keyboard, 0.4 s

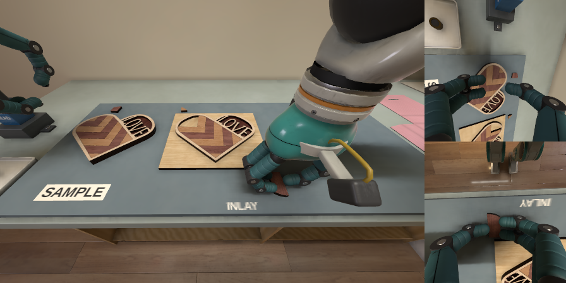R 109 220 119, 0 100 -1, -100 0 -2, 14, tips 0 -18 130, 12 14 131, -12 14 131. L -305 119 236, -5 94 34, 2 -34 94, 29, tips 0 24 129, 12 -23 131, -12 -23 131. Base. Head 0 45. Camera 239, 0 71 71, 100 0 0

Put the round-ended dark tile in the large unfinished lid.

R> a3 r12 w2 e1 x14 thumb 0 2 -2 index 0 1 -1 middle 0 1 -1
